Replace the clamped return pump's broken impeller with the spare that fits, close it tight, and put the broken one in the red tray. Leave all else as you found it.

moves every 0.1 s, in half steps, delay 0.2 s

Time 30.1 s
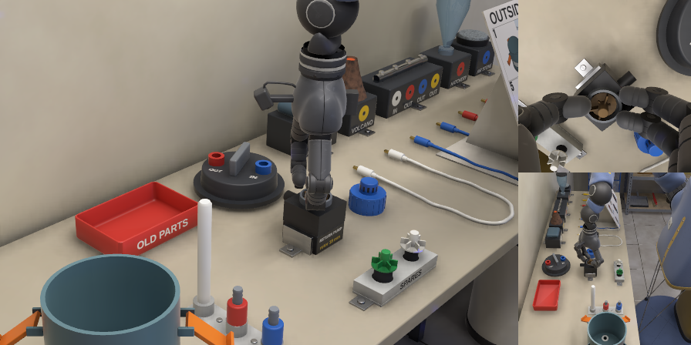C527 R525636499500600500497500600028t500474658i515525660m485524659e600487553

hold
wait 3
R502496499t500504500i500495500m500496501
R503496497
Rt500504500i500495500m500495500
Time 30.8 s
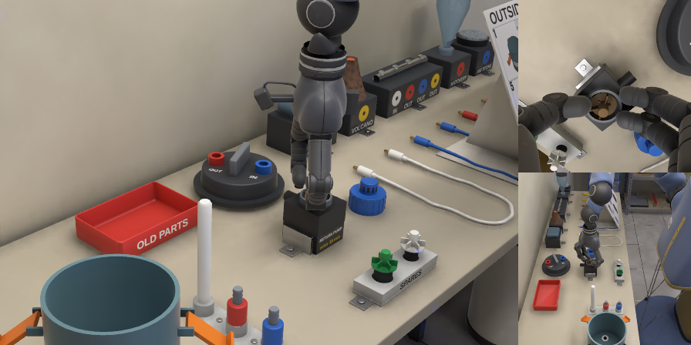C527 R525635499500600500497500600027t500474658i515524660m485524660e600487553

Rt500503500i500495500m500494500
Rt500503500i500495500m500494500
Rt500503500i500495500m500495500
Rt500504500i500495500m500494500
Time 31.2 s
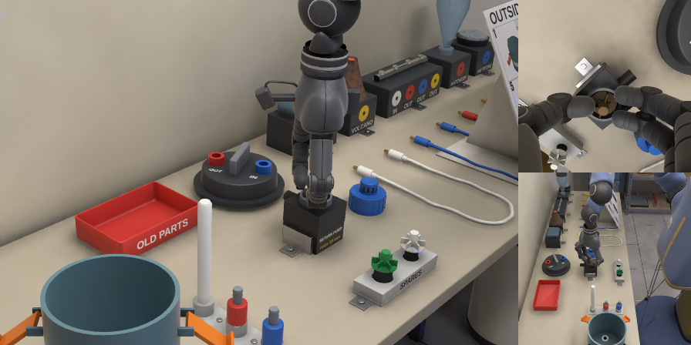C527 R525635499500600500497500600016t500479659i515518660m485517660e601487554

Rt500504500i500495500m500494500
Rt500504500i500495500m500495500
Rt500504500i500495500m500494500
Rt500500499i500495500m500499500
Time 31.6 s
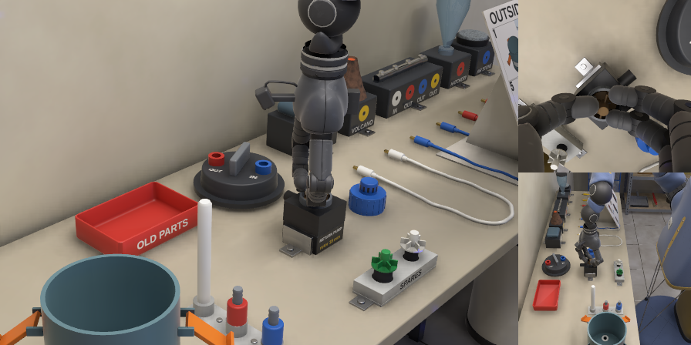C527 R525635499500600500497500600006t500483659i515512660m485511661e601487554

Rt500501498i500500499m500498498
Rt500503497i500499498m500496497
Rt500506497i500498498m500495497
R500496497i500497498
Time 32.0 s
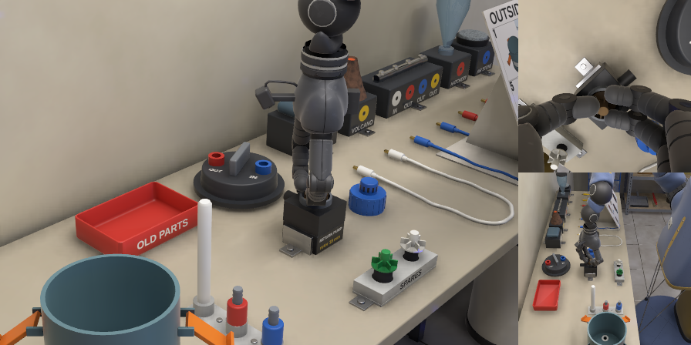C527 R525635499500600500497500600004t500483658i515510659m485511660e601487554

R500484497t500506498i500497499m500494497
R500470497i500497499m500493497
R500452497t500503499i500499500m500494497
R497444497
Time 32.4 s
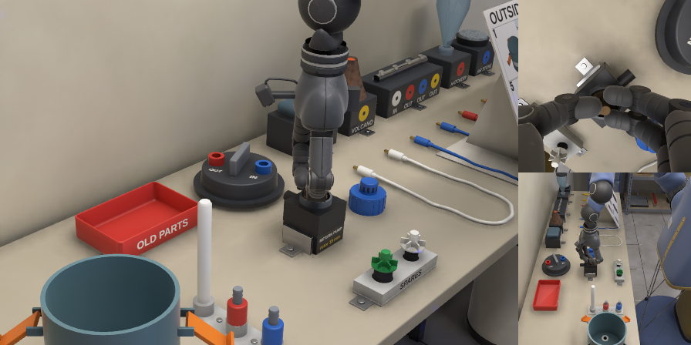C527 R525632499500600500497500600001t500486658i515508659m485510660e602485553

R485444497
R466454496i500498499
R439474498t500504498m500494497e472498469
R413492498i500497498m500493496
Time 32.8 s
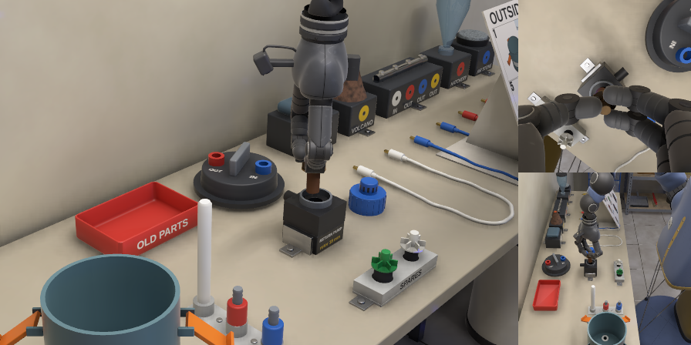C527 R522621499499600500497500600001t500486658i515508659m485510661e606481551

R402500497
R403502498t500505498m500492496
R405500500
R405500500
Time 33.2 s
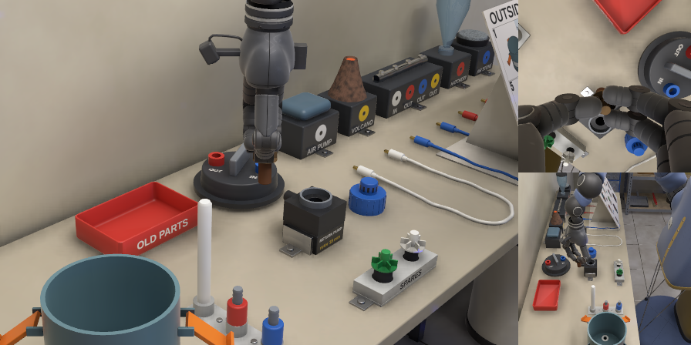C527 R502621499501600500497500600000t500486658i515507659m485510661e594485543

R403502498
R403502498
R403500498
R405502500
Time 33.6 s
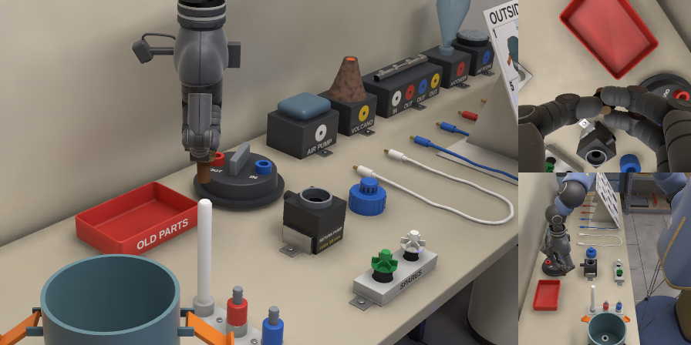C527 R481621499501600500497500600000t500486658i515505657m485510661e581491534

R413516498
R429532498e438564481
R458542498e453560502
R484540500
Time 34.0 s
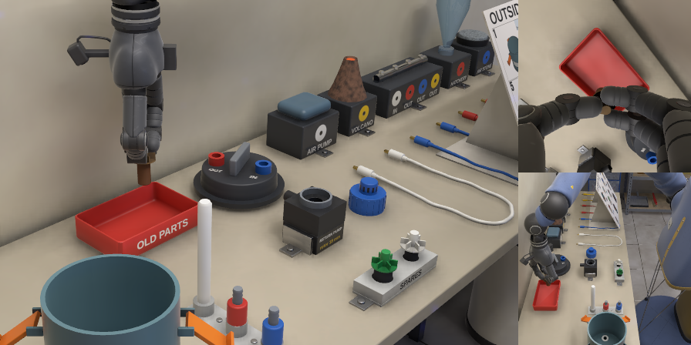C527 R462625499501600500497500600000t500486658i515505657m485510661e568501525

R500522500
hold
hold
hold
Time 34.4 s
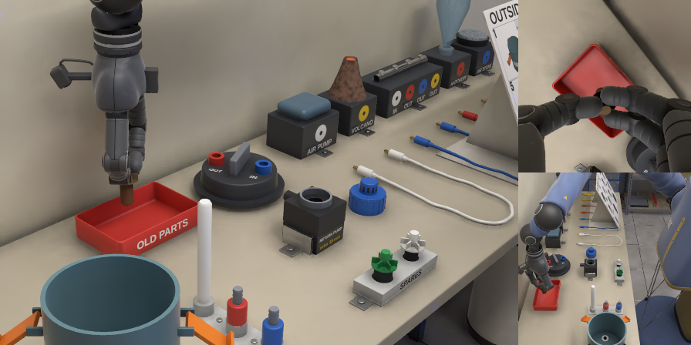C527 R460631499500600500497500600000t500486658i515505657m485510661e565505526

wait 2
R503498500
hold
R503498500
hold
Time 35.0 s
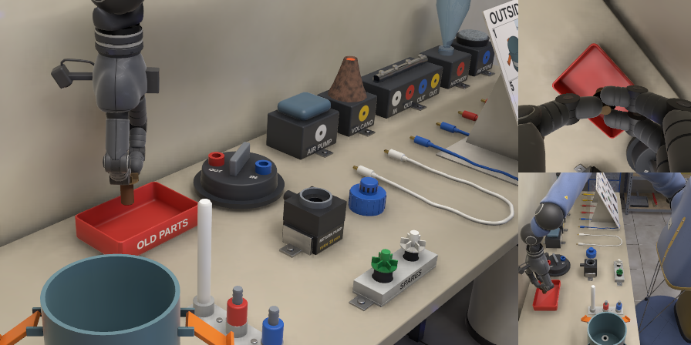C527 R460631500500600500497500600000t500486658i515505657m485510661e565505527

hold
hold
R502516499
R502536499e480536516
R502542499e477548526
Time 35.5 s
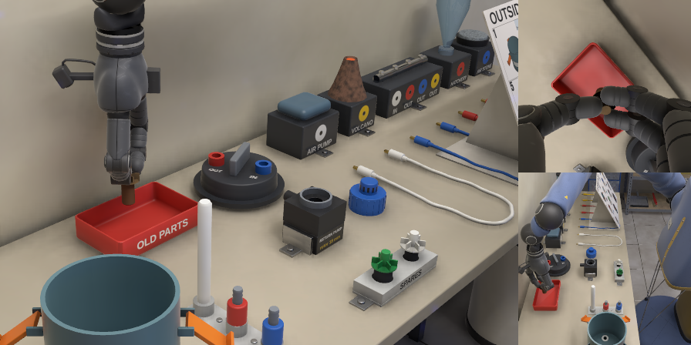C527 R460631500500600500497500600000t500486658i515505657m485510661e565506527

R500536500e481540521
R502526499e486526509
R502514496e488516502
R502506496
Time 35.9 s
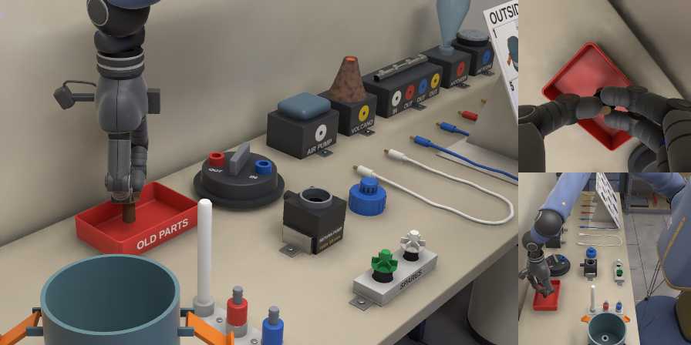C527 R460640500500600500497500600000t500486658i515505657m485510661e562513531

hold
Rt500504499i500500501m500491495
R502498499
Rt500503499m500493496
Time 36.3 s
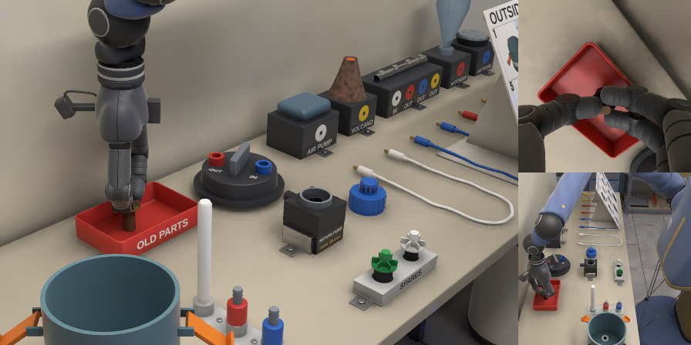C527 R460642500500600500497500600000t500486658i515505657m485510661e562514532

Rt500501500i500500499m500498499
R502498499500498500500t500499500i500501499m500501500
Rt500498500i500502499m500502500
Rt500496500i500504500m500504500
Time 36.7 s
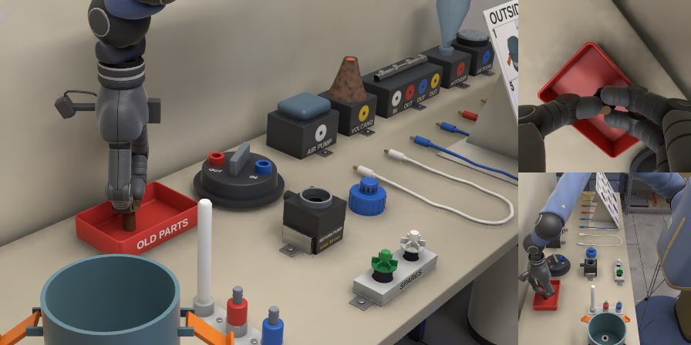C527 R460642500500600500496500600000t500486659i515505657m485510661e562513532

Rt500495500i500505501m500504500
Rt500488501i500515502m500513499
Rt500489500i500517502m500514499
Ri500515502m500511499
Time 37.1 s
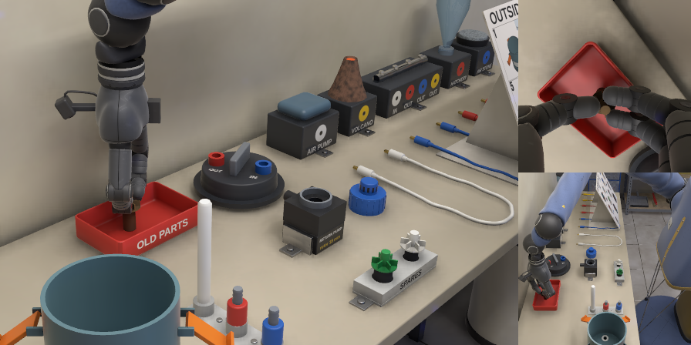C527 R460642500500600500496500600008t500481659i515509657m485514661e562513532

hold
Ri500504501
hold
R502492499
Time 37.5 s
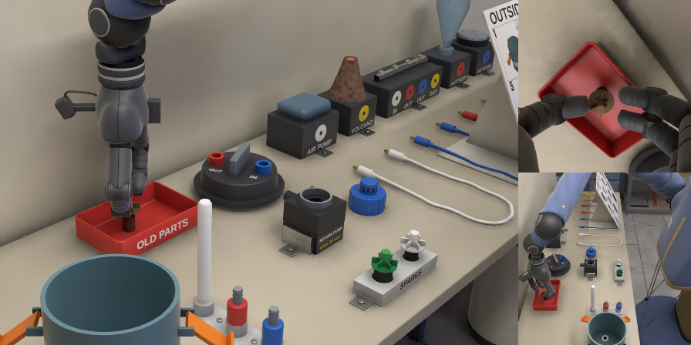C527 R460642500500600500496500600032t500472659i515526660m485527660e562513532

R502472499
R503448497
R512428496
R531426493502498499500
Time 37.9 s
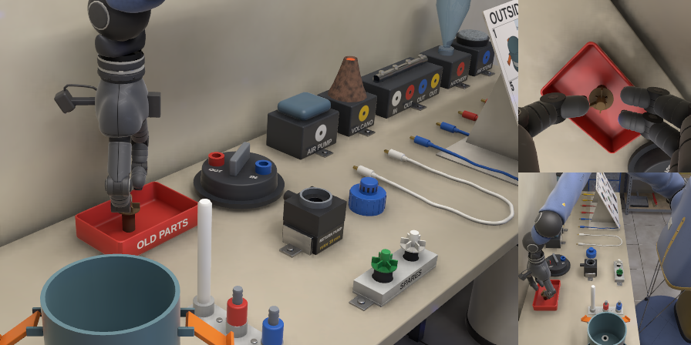C527 R461636500500600500496500600033t500471659i515526660m485527660e563510531

R561452489502496499500
R584480483
R596494482499498498500
R599498482499498498500
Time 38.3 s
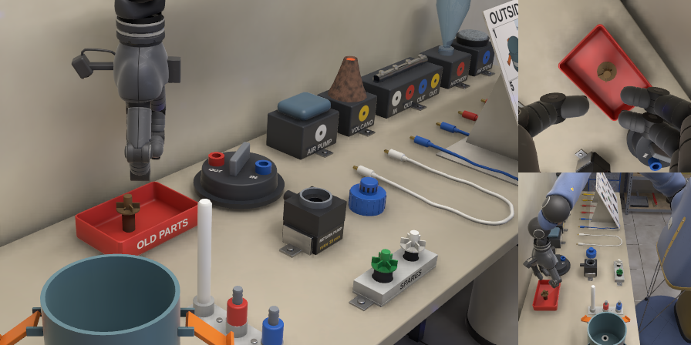C527 R472626498500600501494499600033t500471659i515526660m485527660e573501534

R600500481499498498500
R599498479499498498500
R596498479
R597500480500498497500
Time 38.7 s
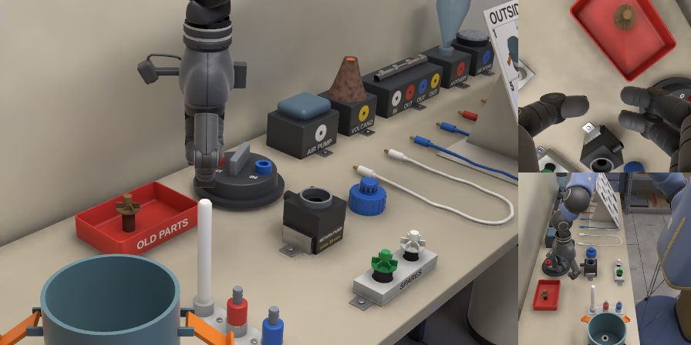C527 R493626494499600500492500600033t500471659i515526660m485527660e584495545

R599500479500496497500
R598500478
R596498479499498498500e541486528
R596498479499498498500e541486526
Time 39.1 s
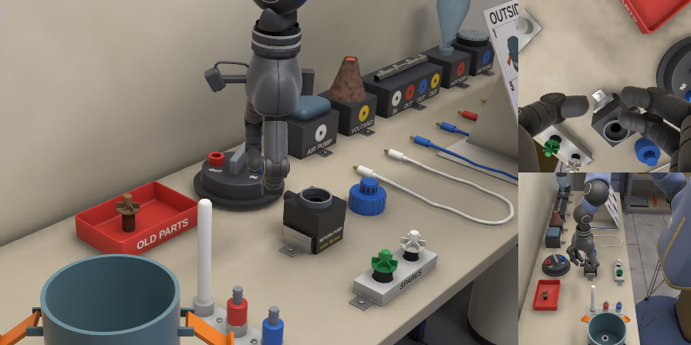C527 R514626490499600501490499600033t500471659i515526660m485527660e593492552

R598498478e541488526
R596500479500498497500
R596500479500496497500
R596498479
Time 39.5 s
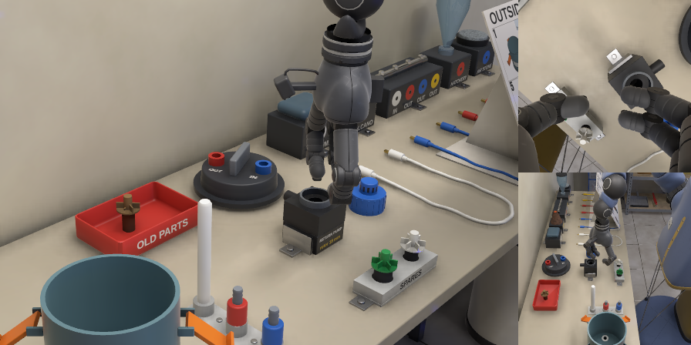C527 R535626486499600501489499599033t500471659i515526660m485527660e603488557

R595498480e538492521
R583502482499498498500e531492516
R557514485
R528520490
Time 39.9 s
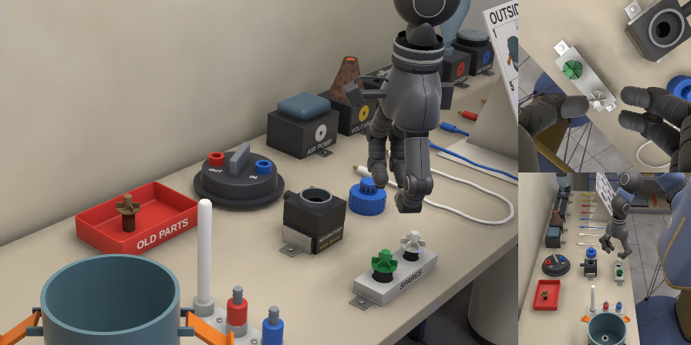C527 R555626482499600501487499599033t500471659i515526660m485527660e611485561

R509516495
R503504497
hold
hold
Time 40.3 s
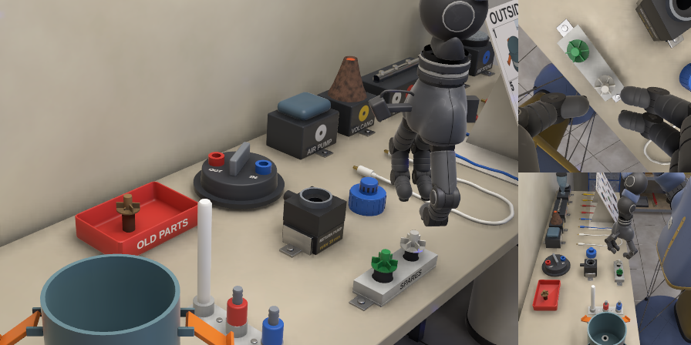C527 R559629482500600500487500599033t500471659i515526660m485527660e610487562

hold
hold
R496498495
hold
hold
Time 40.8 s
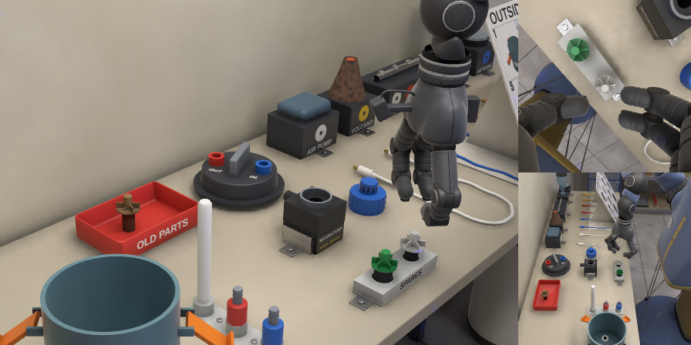C527 R559629481500600500487500599033t500471659i515526660m485527660e610487562

hold
R500520497500484500500
R500540497500470500500
R497546497502472499500
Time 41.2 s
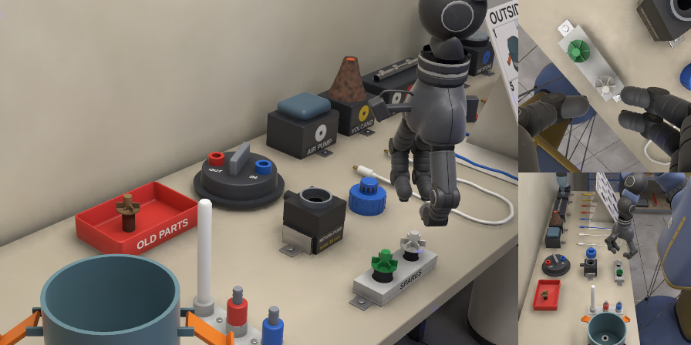C527 R559631481500600500482500598033t500471659i515526660m485527660e608488562

R497538497502482499500e472518497
R500532497500490500500e479518499
R503526497t500506500i500496500m500496500
R502516499t500507500i500495500m500495500
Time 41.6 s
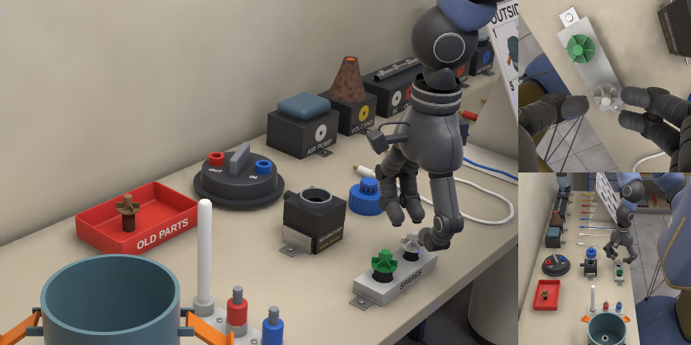C527 R558640481501600500468500595033t500471659i515526660m485527660e601492561

Ri500495500m500495500
Ri500495500m500495500
Rt500502500i500495500m500495500
Rt500502500i500495500m500495500
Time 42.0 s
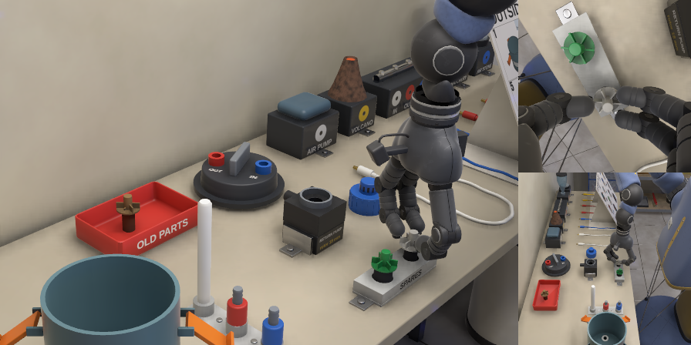C527 R558642481500600500467500595021t500478659i515521660m485522660e600494561

Rt500497500i500501500m500495500
Rt500500499i500499499m500499499
Rt500503498i500498499m500499499
hold
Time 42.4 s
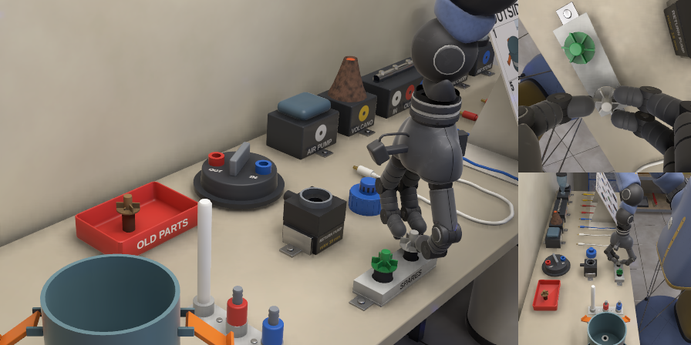C527 R558642481500600500468500595020t500476659i515519660m485518660e600493561

Ri500497499m500499499
Rt500503499m500498499
hold
R500496497
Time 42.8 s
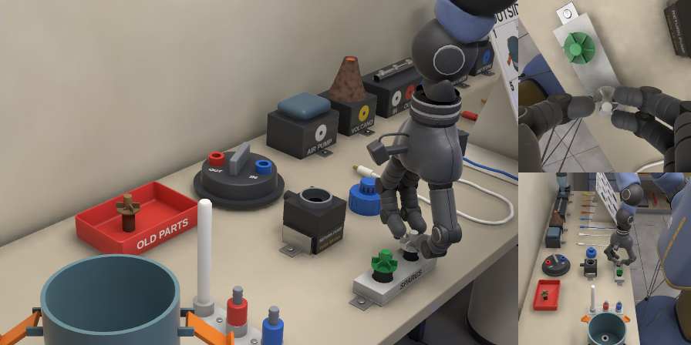C527 R558642481500600500468500595018t500478658i515519660m485519660e600493561

R500484497
R500468497t500504498i500497499m500497499
R500450497500502500500i500496499
R497438497500504500500t500505498m500496499e546468499
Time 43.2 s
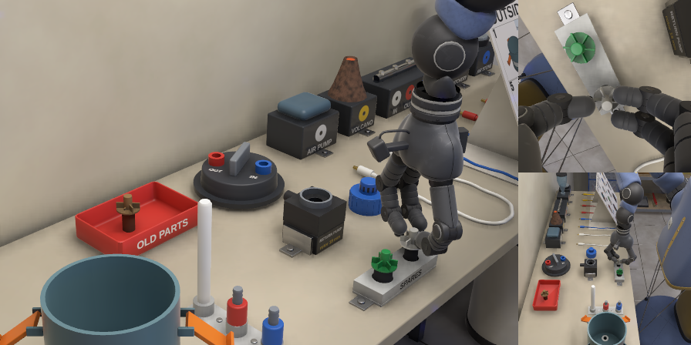C527 R558639481500600500468500595018t500478659i515518660m485519660e602492562

R490426503500508500500i500495498e552464497
R476422509500510500500t500506497m500495498e551468500
R451444522500512500500t500507497i500494498e527486504
R429474537502512499500i500494497m500494497e498504504
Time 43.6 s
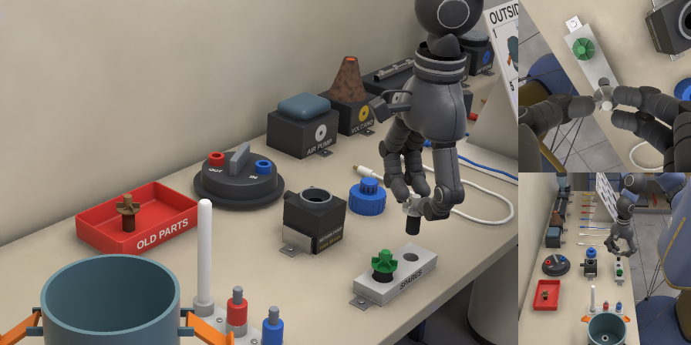C527 R556624482500600500472500596018t500478659i515518660m485518660e613484561

R416492545502510499500e481514502
R414498544500510500500t500508496i500493497m500493497e477516500
R419498540501510502500
R428500538501510502500
